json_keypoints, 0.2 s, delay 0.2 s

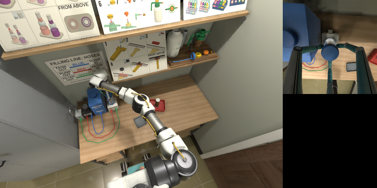R 705 71 1040, 0 0 -100, -46 -89 0, 50, tips 0 -31 198, 28 16 199, -27 16 199. Camera 46 -23 2018, 51 -17 -84, -31 -95 0
{"arm": {"points": [705.1, 71.1, 1160.2, 720.9, 102.1, 1040.1, 688.6, 39.8, 1040.2], "thumb": [0.0, -30.5, 198.2], "index": [28.0, 15.7, 199.0], "middle": [-27.2, 16.3, 198.9]}}

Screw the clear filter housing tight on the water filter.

{"arm": {"points": [705.3, 70.5, 1161.2, 713.3, 106.6, 1041.1, 696.4, 33.9, 1041.3], "thumb": [0.0, -33.3, 198.4], "index": [30.7, 17.1, 199.2], "middle": [-29.4, 18.1, 199.1]}}
